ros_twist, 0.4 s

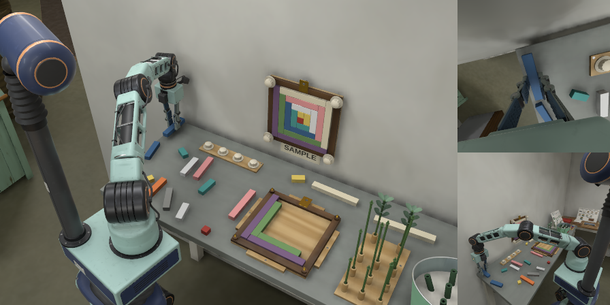R 548 439 48, 0 0 -100, 19 -98 0, 22. Base. Camera -401 -804 1205, 54 53 -65, 68 -73 -3

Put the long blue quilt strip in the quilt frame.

twist: {linear: {x: -0.036, y: -0.205, z: 0.108}, angular: {x: 0.00, y: 0.00, z: 0.00}}
gripper: {position: 0.014}
cmd_vel: {linear: {x: 0.000, y: 0.000}, angular: {z: 0.000}}
